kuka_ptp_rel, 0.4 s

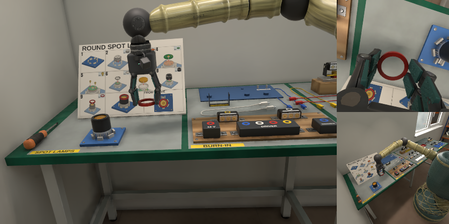R joints 111 15 76 82 112 85 -78, 788 92 110, -2 0 -100, 62 78 -1, 57. Torso joints 398. Base. Camera 62 479 367, 79 -51 -35, -56 -82 -7

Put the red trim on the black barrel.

PTP_REL {A1 -1.97, A2 -11.16, A3 0.83, A4 -13.31, A5 0.77, A6 1.41, A7 -1.60}
GRIP(53.6)
